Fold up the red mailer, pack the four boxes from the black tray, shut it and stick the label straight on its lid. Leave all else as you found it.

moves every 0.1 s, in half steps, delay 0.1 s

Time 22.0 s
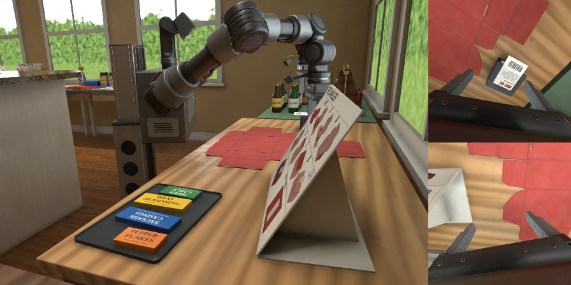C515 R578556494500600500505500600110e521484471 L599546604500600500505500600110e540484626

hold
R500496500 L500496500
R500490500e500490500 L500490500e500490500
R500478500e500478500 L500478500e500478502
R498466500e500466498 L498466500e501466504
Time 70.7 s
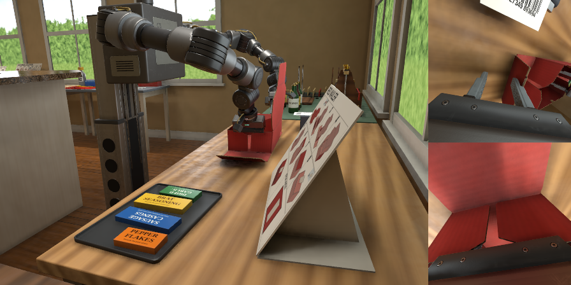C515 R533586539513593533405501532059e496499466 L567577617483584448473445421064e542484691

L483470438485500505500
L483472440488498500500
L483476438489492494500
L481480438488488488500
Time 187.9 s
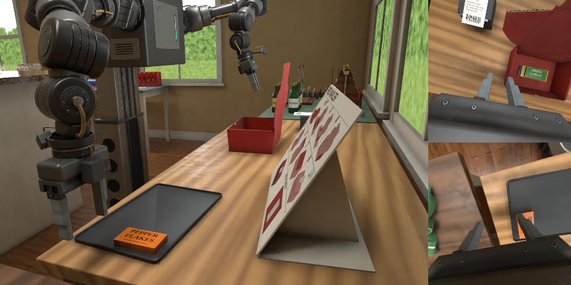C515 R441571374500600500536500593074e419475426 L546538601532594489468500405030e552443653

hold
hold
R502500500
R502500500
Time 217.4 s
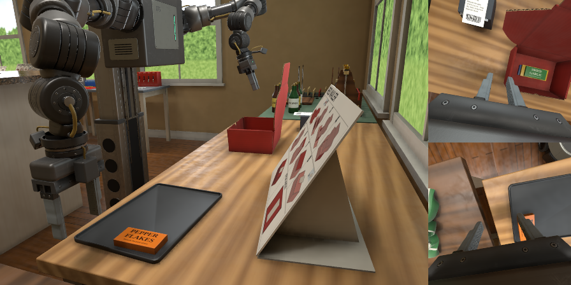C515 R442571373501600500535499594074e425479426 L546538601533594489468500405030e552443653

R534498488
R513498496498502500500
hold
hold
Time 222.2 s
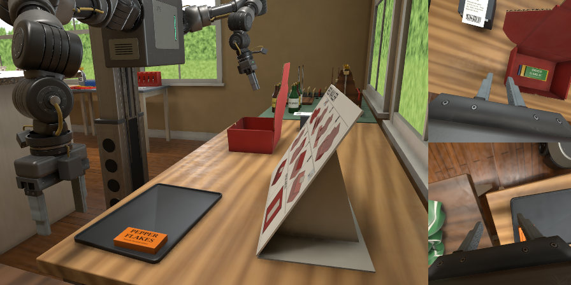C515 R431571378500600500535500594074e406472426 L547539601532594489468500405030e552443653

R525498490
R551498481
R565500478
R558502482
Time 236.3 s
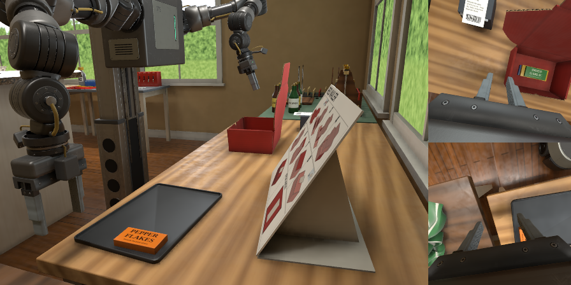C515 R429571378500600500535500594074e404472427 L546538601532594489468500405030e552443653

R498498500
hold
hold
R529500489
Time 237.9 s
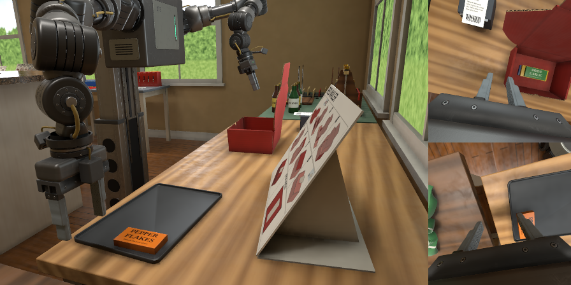C515 R441571374500600500535500594074e420480426 L546538601532594489468500405030e552443653

hold
hold
R525502492e547506502
R546504486502502500500e609518509
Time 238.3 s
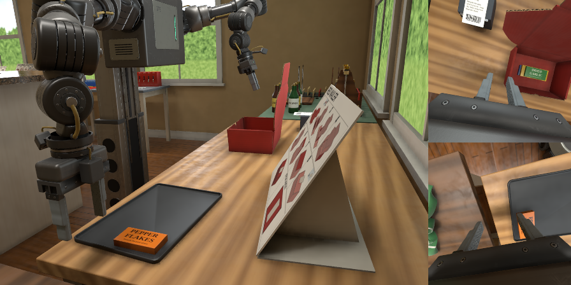C515 R441571373500600500536500593074e423480426 L546538601532594489468500405030e552443653

R558502482e636526521
R553496479498500500500e607520520
R545492480e555502511
R527494489e519494503
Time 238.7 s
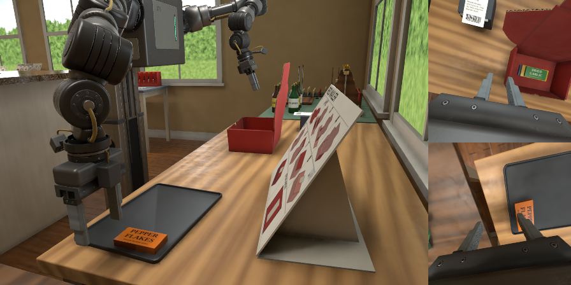C515 R452571370501600501536499593074e443484430 L547539601532594489468500405030e552443653

Re504494497
hold
hold
hold
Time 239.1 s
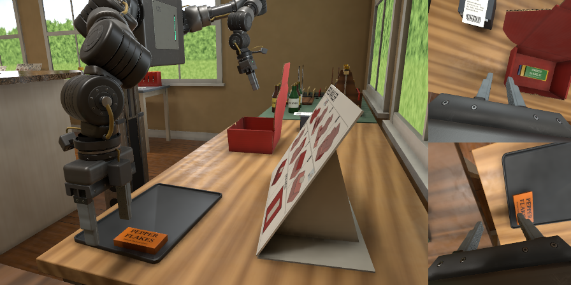C515 R454571369501600500536500593074e443483430 L546538601533594489468500405030e552443653

R470504511e438476480
R441502521e385458471
R427496521
R439496521500498500500
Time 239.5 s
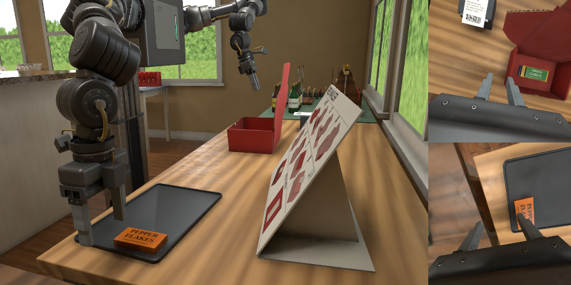C515 R447572371500600500536500593074e427477426 L547539601532594489468500405030e552443653

R464498514
hold
hold
hold
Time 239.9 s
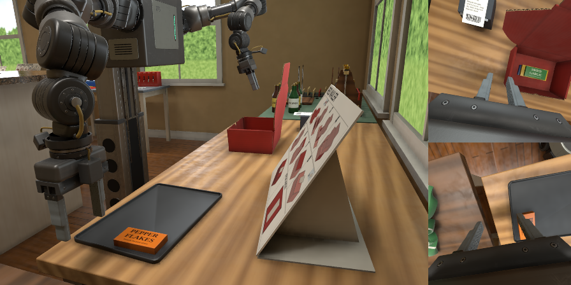C515 R441571374500600500535500594074e420475426 L546538601532594489468500405030e552443653

hold
hold
hold
R498500500
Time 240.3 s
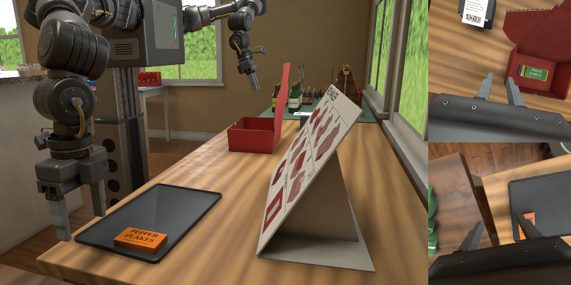C515 R441571374500600500535500594074e420475426 L546538601533594489468500405030e552443653

hold
R496498501
hold
hold
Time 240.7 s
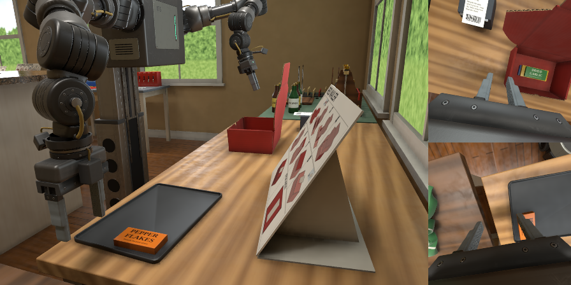C515 R440571374500600500535500594074e419475426 L546538601532594489468500405030e552443653

hold
R472500513
R443500524
R426498527
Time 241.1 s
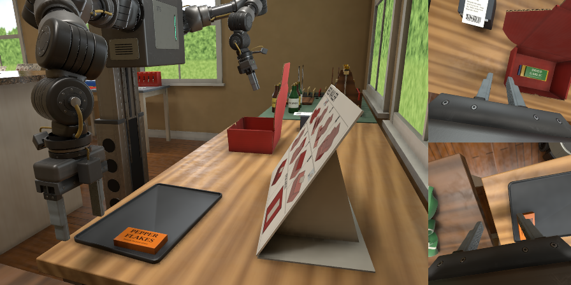C515 R437571375499600500535500594074e412473426 L547539601532594489468500405030e552443653

R437496525
R462498517
hold
R500500502
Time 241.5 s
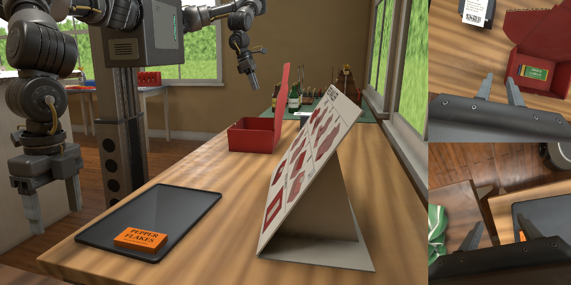C515 R427571379500600500535500594074e403470427 L546538601533594489468500405030e552443653

hold
hold
R525500490
R551500481
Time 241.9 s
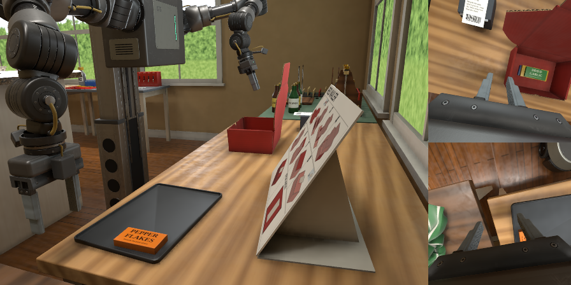C515 R427571379500600500535500594074e404470427 L546538601532594489468500405030e552443653

R567500478
R557500480500502500500
R534500488
R510498496
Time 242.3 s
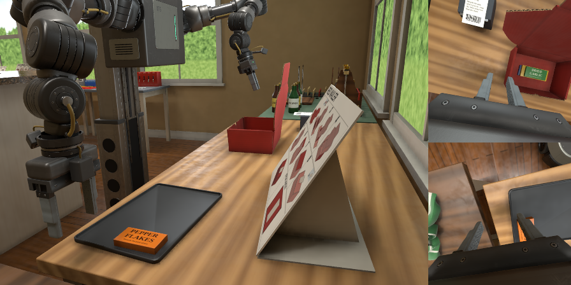C515 R439571375500600501536499593074e416474426 L547539601532594489468500405030e552443653

hold
hold
R502500500
R517502493
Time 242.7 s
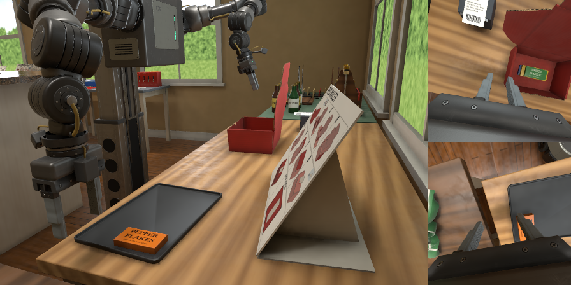C515 R439571375500600500536500593074e416474426 L546538601533594489468500405030e552443653

R542502483
R561502477
R561502477e615536516
R548500482e598530517
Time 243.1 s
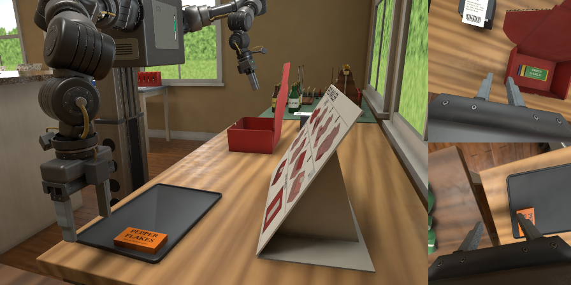C515 R447571371501600501536499593074e433480427 L546538601533594489468500405030e552443653

R525498490e555518513
hold
hold
hold
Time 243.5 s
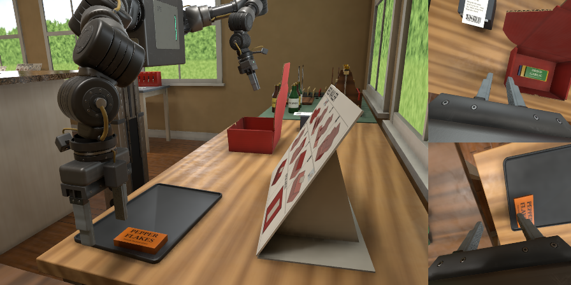C515 R452571370500600500536500593074e440482429 L546538601532594489468500405030e552443653

hold
R502500500
R483500507e460486491
R452500518e399466481
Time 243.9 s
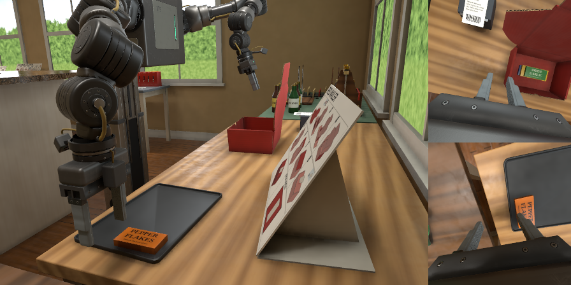C515 R452571370500600500536500593074e438481428 L546539601532594489468500405030e552443653

R427496525
R428494527
R443496522
R474498513500498500500
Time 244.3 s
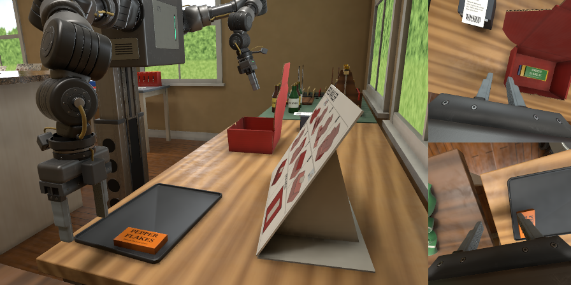C515 R439571374500600500536500593074e416474426 L546538601533594489468500405030e552443653

hold
hold
hold
R523500492
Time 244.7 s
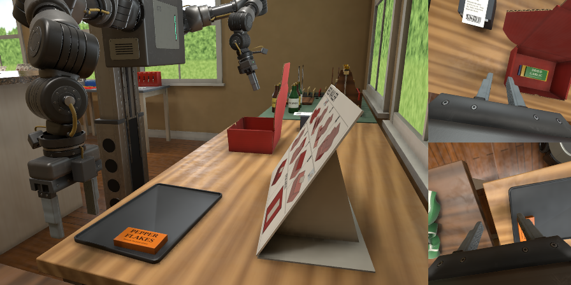C515 R437571375500600500535500594074e414474426 L547539601532594489468500405030e552443653

R550500483
R568500480
R558500482
R534500488
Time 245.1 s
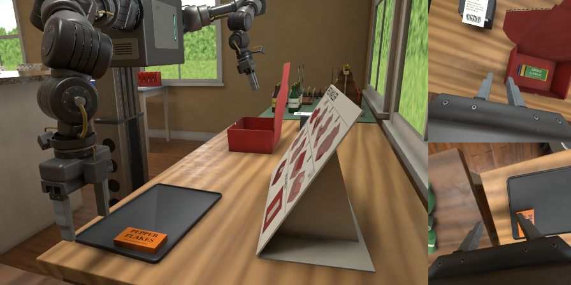C515 R446571372500600500535500594074e429478426 L546538601532594489468500405030e552443653

hold
R498498498
hold
hold
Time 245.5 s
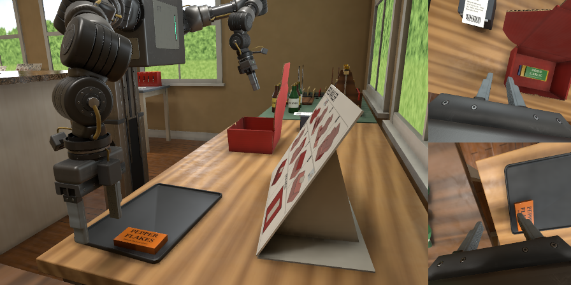C515 R449571371500600500535500594074e433480427 L546538601533594489468500405030e552443653

R471502511
R441502521
R423496524
R435496522
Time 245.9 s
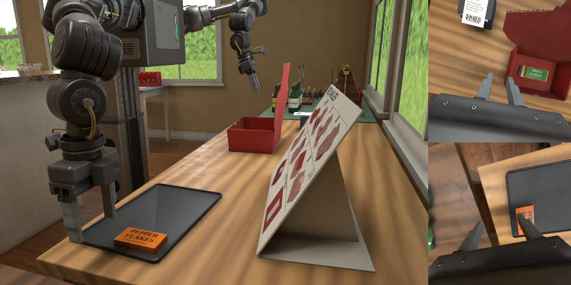C515 R442572373500600500535500594074e418476426 L547539601532594489468500405030e552443653

R462498515
R487500506
hold
hold
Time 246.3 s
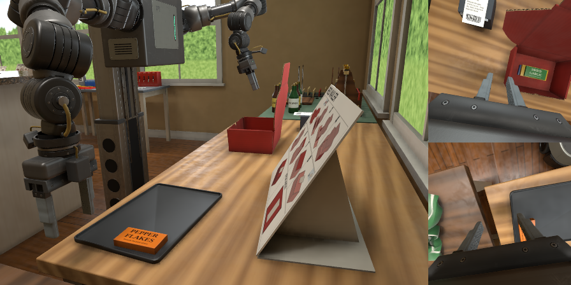C515 R435571376500600500535500594074e412474426 L546538601532594489468500405030e552443653

hold
R525498492
R552498483
R568500480
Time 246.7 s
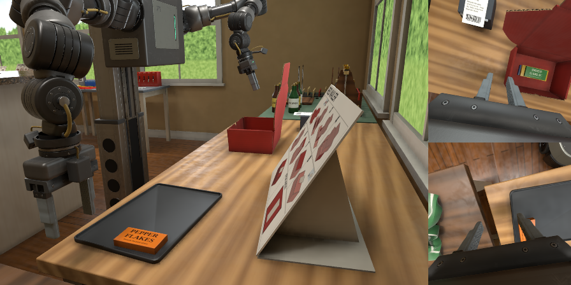C515 R438571375500600500535500594074e418476426 L546538601533594489468500405030e552443653

R558502482e584520504
R535500490
hold
hold
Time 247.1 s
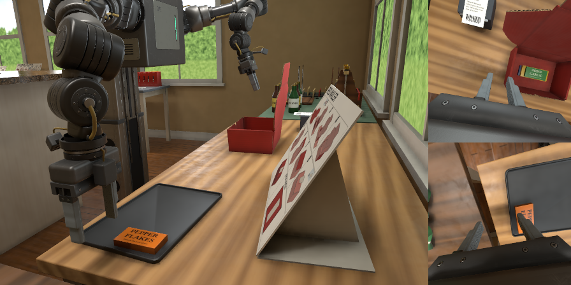C515 R448571372500600500535500594074e429478426 L547539601532594489468500405030e552443653

hold
hold
hold
R502500500
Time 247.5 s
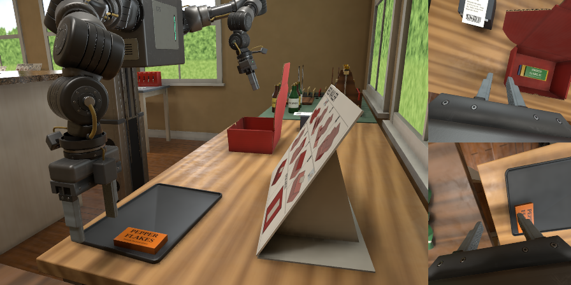C515 R447571372500600500535500594074e429478426 L546538601532594489468500405030e552443653

R502500500
R502500500
hold
hold
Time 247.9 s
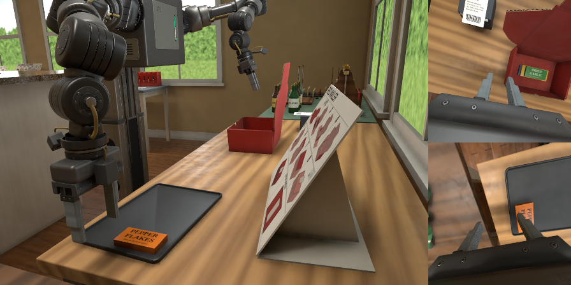C515 R448571372500600500535500594074e430479427 L546538601532594489468500405030e552443653

R468500514
R433498526
R414496529
R427496525
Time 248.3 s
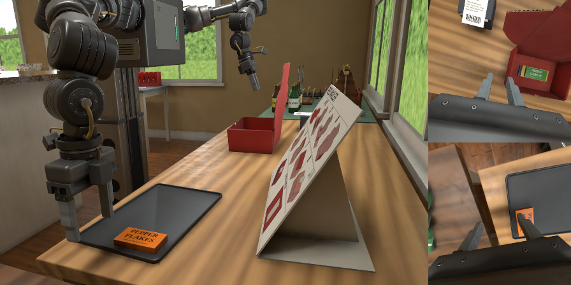C515 R440571375500600500535500594074e415475426 L547539601532594489468500405030e552443653

R456498516
R485498507
hold
R500500500
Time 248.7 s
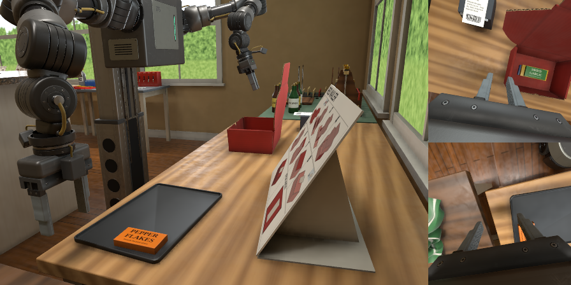C515 R433571377500600500535500594074e408472426 L546538601532594489468500405030e552443653

hold
hold
hold
R498500500
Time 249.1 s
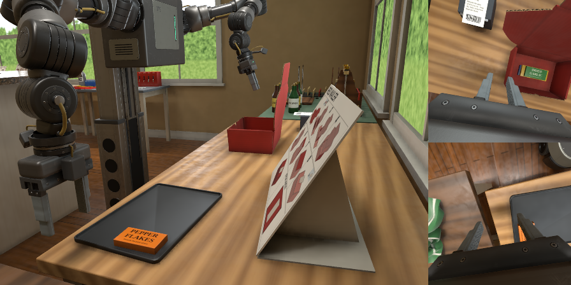C515 R432571377500600500535500594074e408472426 L546538601533594489468500405030e552443653

hold
R496500501
hold
hold
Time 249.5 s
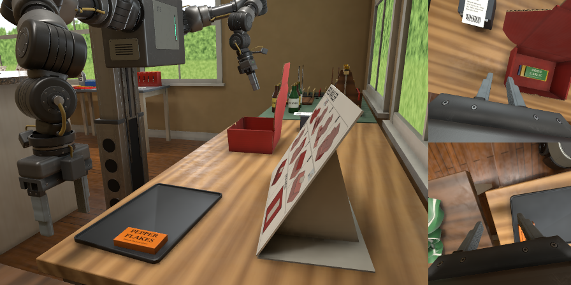C515 R432571377500600500535500594074e408472426 L546538601532594489468500405030e552443653

hold
R527498491
R551500481
R563500477
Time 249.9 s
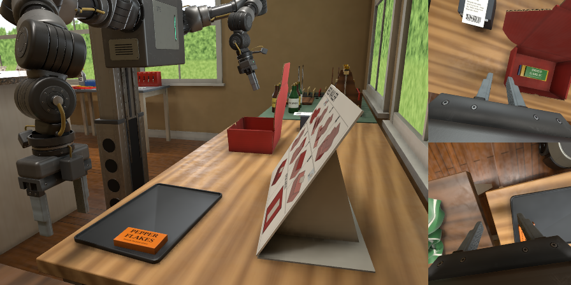C515 R435571376500600500535500594074e413474426 L546538601533594489468500405030e552443653

R555500480
R534500488
hold
hold
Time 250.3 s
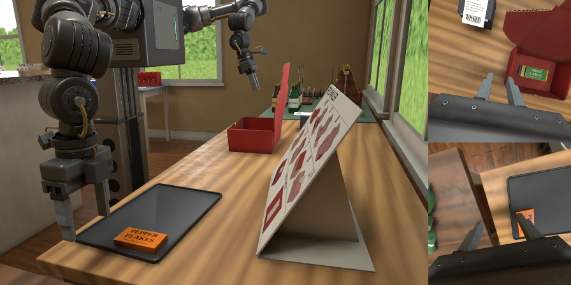C515 R444571373500600500535500594074e424478426 L547539601532594489468500405030e552443653

hold
hold
hold
hold
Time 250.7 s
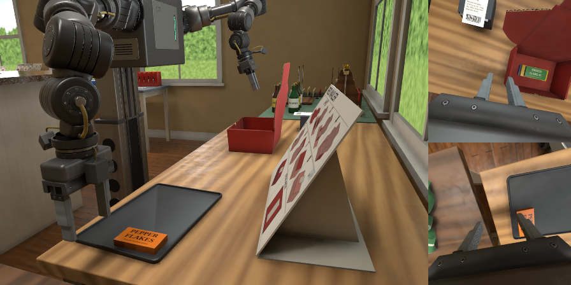C515 R444571373500600500535500594074e424478426 L546538601532594489468500405030e552443653

R502498502
R502498502
hold
hold
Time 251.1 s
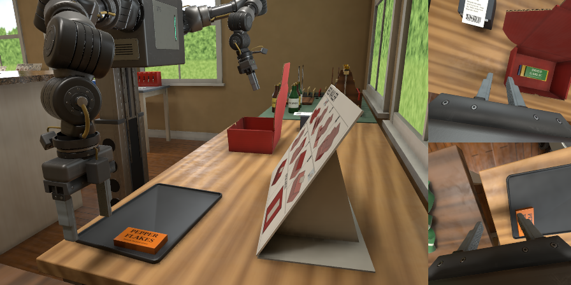C515 R444571373500600500535500594074e424478426 L546538601532594489468500405030e552443653

R471502511
R443502522
R425498525
R437496523
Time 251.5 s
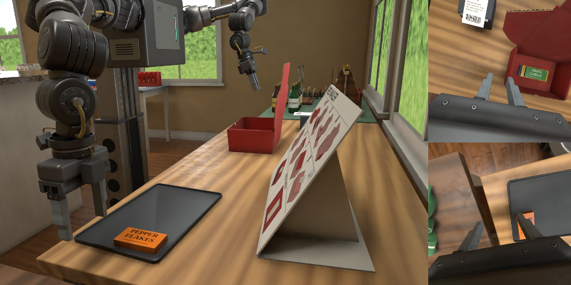C515 R437571375500600500535500594074e412474426 L547539601532594489468500405030e552443653

R462498515
hold
hold
R500500500
